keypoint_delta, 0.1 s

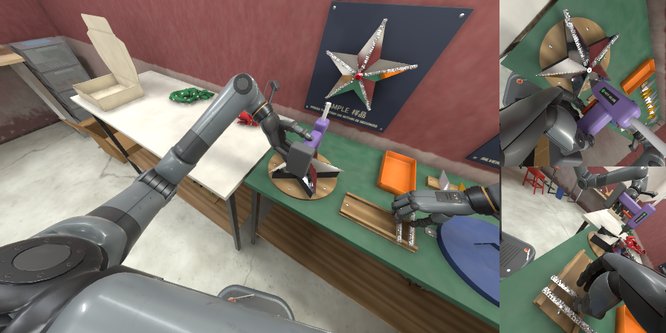R 459 468 205, -1 100 -1, -88 0 47, 20, tips 17 28 123, 25 65 125, 6 65 125, -14 65 121. L 159 310 360, 79 -3 -61, -7 -100 -5, 38, tips 17 -22 124, 27 -86 125, 6 -67 126, -14 -66 121. Base. Camera 1340, 0 75 66, 100 0 0

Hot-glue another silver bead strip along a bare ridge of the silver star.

R500500500504500498496500502t500500500i500501500m500500500r500500500 L500500500502514501500484499t500485497i501507500m500512496r500500500 B500500500
